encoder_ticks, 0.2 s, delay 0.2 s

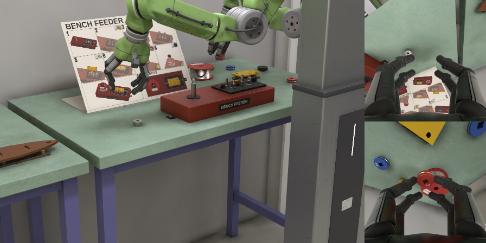R joints -4 -2 37 78 146 121 23, 565 -129 92, 24 15 -96, -52 85 0, 32, tips 18 -23 147, 18 25 147, -18 14 144, -18 -14 144. L joints 79 -50 78 84 157 130 -56, 247 481 142, 40 3 -92, 43 88 22, 44, tips 18 30 147, 18 -30 147, -18 -30 147, -18 30 146. Torso joints 800. Base. Camera -1062 1278 569, 75 -57 -33, -61 -79 0
2002,2025,2471,2935,3710,3429,2308,32,18,-23,147,18,25,147,-18,14,144,-18,-14,144,2942,1480,2934,2998,3833,3522,1407,44,18,30,147,18,-30,147,-18,-30,147,-18,30,146,800,0,0,2048

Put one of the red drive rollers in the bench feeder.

2001,2033,2468,2927,3710,3429,2309,18,18,-17,145,18,16,144,-18,16,145,-18,-16,145,2937,1483,2933,2997,3833,3519,1414,44,18,30,147,18,-30,147,-18,-30,147,-18,30,147,800,-99,-2,2049
